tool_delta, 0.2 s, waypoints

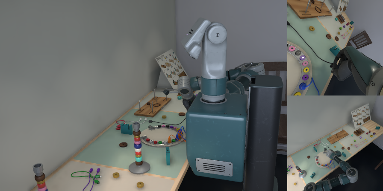R 215 610 1465, 15 99 -3, 22 -1 98, 0, tips 17 40 107, 20 52 108, 6 44 67, -10 42 60, -22 40 55. Base. Camera 699, -2 32 95, 100 6 0

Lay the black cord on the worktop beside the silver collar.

R492481541504499517500t501505497i501496498m500500500r500500499l500500500 B500500500
